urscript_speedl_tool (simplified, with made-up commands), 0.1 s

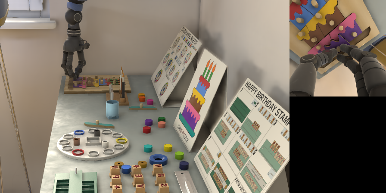R -310 594 2135, -1 100 -2, -60 -2 -80, 1, tips 0 -12 176, 15 14 178, -15 8 177. Camera 648, 1 31 95, 100 -2 0

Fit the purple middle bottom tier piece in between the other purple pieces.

speedl(in_tool([0.003, 0.000, 0.032, 0.00, 0.00, 0.00]), a=5)
rq_move(254)
set_thumb([0.000, 0.000, 0.000])
set_index([0.000, 0.000, 0.000])
set_middle([0.000, 0.000, 0.000])
